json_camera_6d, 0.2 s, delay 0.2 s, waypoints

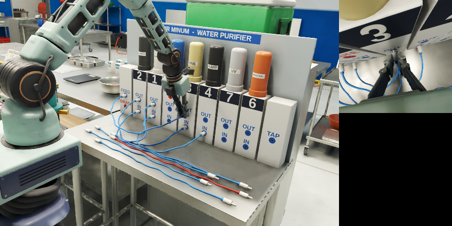R 58 -2 1240, 21 74 64, 79 25 -55, 13. Base. Camera 563, 5 -93 -36
{"arm": {"position": [0.058, -0.002, 1.240], "rotation": [0.569, -0.625, 0.534, 0.795, 0.252, -0.552], "gripper": 0.013}, "base": [0.000, 0.000, 0.000]}

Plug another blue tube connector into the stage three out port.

{"arm": {"position": [0.062, -0.006, 1.246], "rotation": [0.564, -0.632, 0.531, 0.796, 0.248, -0.552], "gripper": 0.000}, "base": [0.000, 0.000, 0.000]}
